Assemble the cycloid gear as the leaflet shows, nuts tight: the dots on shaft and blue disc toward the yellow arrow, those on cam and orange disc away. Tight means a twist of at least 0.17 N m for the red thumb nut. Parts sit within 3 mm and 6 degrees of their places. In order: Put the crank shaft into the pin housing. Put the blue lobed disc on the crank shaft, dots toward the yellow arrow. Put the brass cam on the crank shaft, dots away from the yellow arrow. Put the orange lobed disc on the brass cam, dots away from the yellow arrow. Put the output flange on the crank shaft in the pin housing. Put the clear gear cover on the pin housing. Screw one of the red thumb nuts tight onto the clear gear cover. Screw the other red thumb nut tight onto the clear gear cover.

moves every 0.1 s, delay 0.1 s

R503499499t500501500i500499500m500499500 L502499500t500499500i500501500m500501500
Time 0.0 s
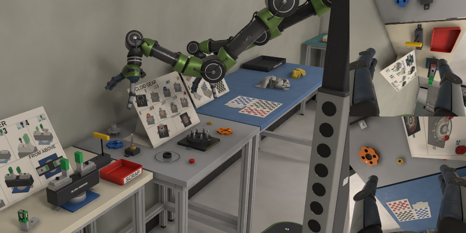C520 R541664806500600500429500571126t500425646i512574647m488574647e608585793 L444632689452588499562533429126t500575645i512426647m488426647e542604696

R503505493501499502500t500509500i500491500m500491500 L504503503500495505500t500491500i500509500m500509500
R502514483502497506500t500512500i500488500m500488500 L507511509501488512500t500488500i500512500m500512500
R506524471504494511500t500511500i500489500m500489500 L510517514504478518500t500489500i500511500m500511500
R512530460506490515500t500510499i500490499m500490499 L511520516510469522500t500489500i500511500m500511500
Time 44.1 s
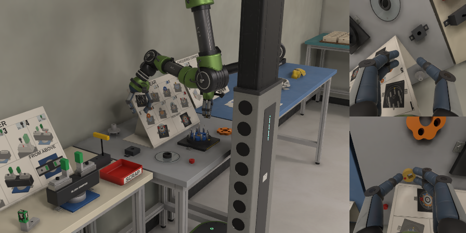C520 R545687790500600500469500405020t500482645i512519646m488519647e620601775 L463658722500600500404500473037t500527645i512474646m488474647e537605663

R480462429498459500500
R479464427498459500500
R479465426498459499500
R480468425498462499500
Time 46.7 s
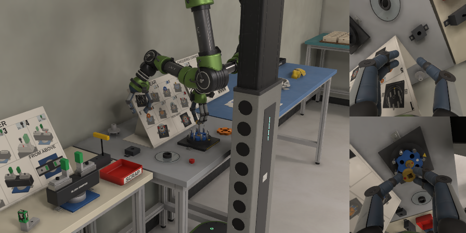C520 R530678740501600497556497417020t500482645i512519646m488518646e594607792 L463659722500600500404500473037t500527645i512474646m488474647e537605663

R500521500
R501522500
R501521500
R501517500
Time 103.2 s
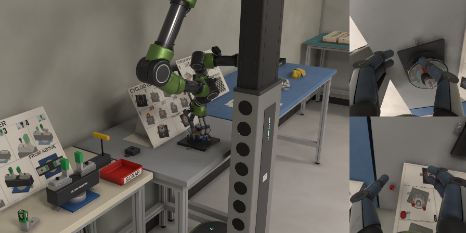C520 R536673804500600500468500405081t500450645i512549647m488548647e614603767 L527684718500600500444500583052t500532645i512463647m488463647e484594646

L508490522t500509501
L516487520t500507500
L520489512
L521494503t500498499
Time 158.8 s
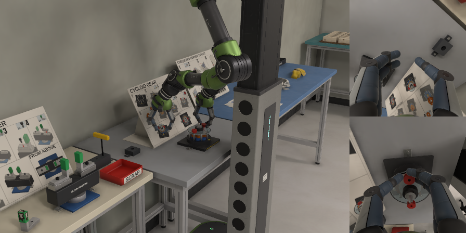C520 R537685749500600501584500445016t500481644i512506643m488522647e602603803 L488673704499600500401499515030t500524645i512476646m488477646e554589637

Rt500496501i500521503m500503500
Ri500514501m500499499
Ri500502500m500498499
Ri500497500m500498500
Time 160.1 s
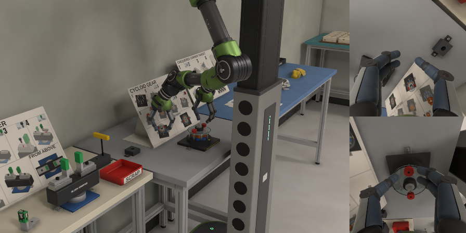C520 R537677749500600500584500445041t500470645i512529646m488528647e603602804 L488674704500600500401499515030t500524645i512476646m488477646e554589637

R516447537
R520449547
R522453551
R520461547
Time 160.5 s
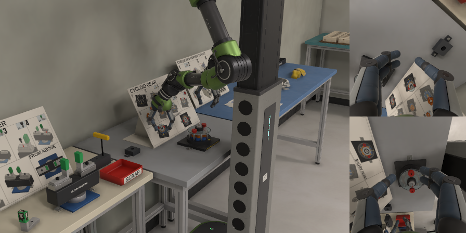C520 R542660760500600500584500445049t500466645i512533646m488533647e613596811 L488674704500600500401500515030t500524645i512476646m488477646e554589637

R517469539
R512478527
R508485518
hold
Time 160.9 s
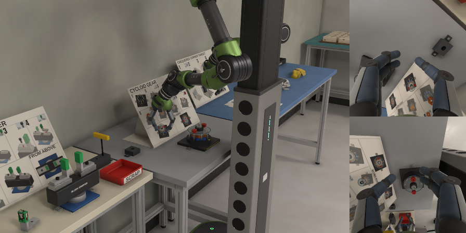C520 R547650772500600500584500445049t500466645i512533646m488533647e631586812 L488673704499600500401499515030t500524645i512476646m488477646e554589637

R501497505
R500499502
hold
hold
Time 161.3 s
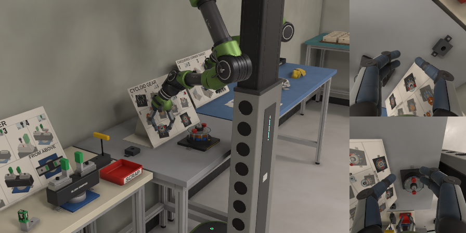C520 R548649774500600500584500445049t500466645i512533646m488533647e635584810 L488673704499600500401499515030t500524645i512476646m488477646e554589637

hold
hold
hold
hold
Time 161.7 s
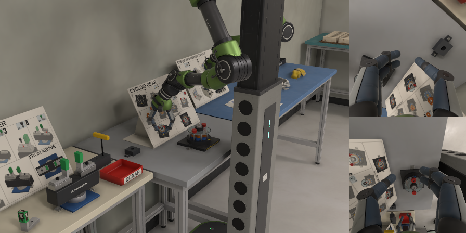C520 R548649774500600500584500445049t500466645i512533646m488533647e635584810 L488673704499600500401499515030t500524645i512476646m488477646e554589637

hold
hold
hold
hold
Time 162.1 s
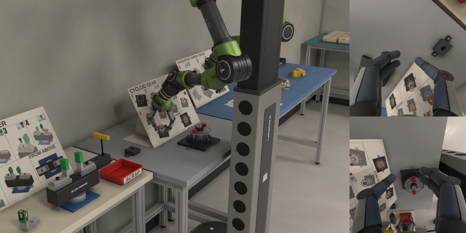C520 R548649774500600500584500445049t500466645i512533646m488533647e635584810 L488673704499600500401499515030t500524645i512476646m488477646e554589637

done
